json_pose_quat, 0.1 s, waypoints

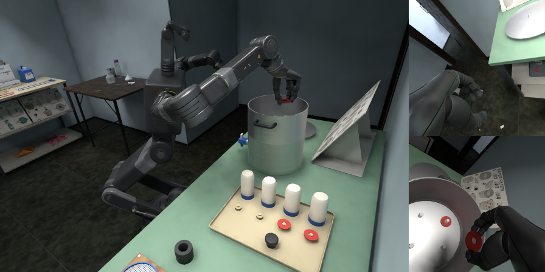R 507 -305 308, 7 -12 -99, 87 49 0, 33, tips 15 22 124, 24 71 126, 6 70 125, -10 43 56, -22 42 50. L 385 331 160, 0 0 -100, -100 0 0, 26, tips 15 -26 124, 24 -67 125, 6 -67 125, -10 -41 66, -21 -39 60. Base. Camera 220 -1144 641, -2 88 -48, 100 -2 -8
{"right": {"position": [0.507, -0.305, 0.308], "rotation": [0.059, 0.503, 0.861, -0.035], "gripper": 0.033, "thumb": [0.015, 0.022, 0.124], "index": [0.024, 0.071, 0.126], "middle": [0.006, 0.070, 0.125], "ring": [-0.010, 0.043, 0.056], "little": [-0.022, 0.042, 0.050]}, "left": {"position": [0.385, 0.331, 0.160], "rotation": [0.001, 0.708, -0.706, 0.001], "gripper": 0.026, "thumb": [0.015, -0.026, 0.124], "index": [0.024, -0.067, 0.125], "middle": [0.006, -0.067, 0.125], "ring": [-0.010, -0.041, 0.066], "little": [-0.021, -0.039, 0.060]}, "base": [0.000, 0.000, 0.000]}

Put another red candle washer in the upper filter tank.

{"right": {"position": [0.507, -0.305, 0.237], "rotation": [0.059, 0.506, 0.860, -0.035], "gripper": 0.018, "thumb": [0.016, 0.031, 0.122], "index": [0.023, 0.065, 0.124], "middle": [0.006, 0.066, 0.124], "ring": [-0.010, 0.043, 0.055]}, "left": {"position": [0.384, 0.331, 0.161], "rotation": [-0.004, 0.705, -0.709, 0.000], "index": [0.024, -0.068, 0.125], "little": [-0.021, -0.039, 0.059]}}
